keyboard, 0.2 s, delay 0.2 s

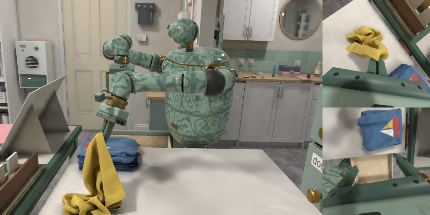R -170 266 1231, 1 99 -17, -99 -2 -15, 110. L -182 357 852, -31 89 -32, -68 3 74, 3. Base. Camera 1346, 1 26 96, 100 -3 0

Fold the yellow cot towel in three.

R> d1 r4 w6 k2 L> d13 r23 w4 k1 e1
